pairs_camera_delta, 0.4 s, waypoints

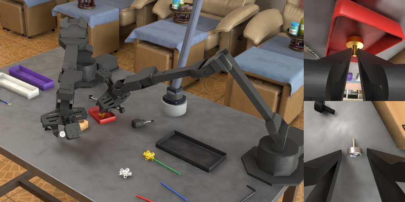R -310 116 1561, -19 68 71, 89 -18 41, 35. L -187 35 1687, -54 47 69, -60 36 -71, 8. Camera 869, 4 -88 -47

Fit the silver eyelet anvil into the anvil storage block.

R: position x=+0 y=+1 z=+2 rotation rx=+0.0 ry=-0.1 rz=+0.0 grip=-13 | L: position x=+0 y=+0 z=+0 rotation rx=-0.2 ry=+0.2 rz=+0.1 grip=+14
